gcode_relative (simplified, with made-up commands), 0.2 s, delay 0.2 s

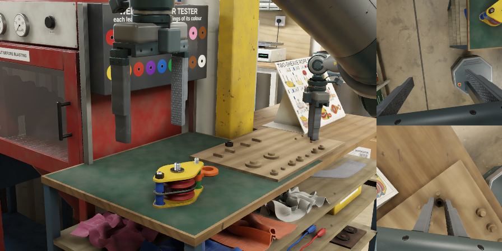R 506 -607 28, 0 0 -100, -67 75 0, 27. L 408 417 283, 0 0 -100, 0 -100 0, 128. Base. Camera -68 985 474, 56 -79 -25, -81 -58 2

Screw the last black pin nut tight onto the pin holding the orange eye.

T1 G91 G1 X0.0 Y0.0 Z0.0 A0.0 B0.2 C0.0 S9.1
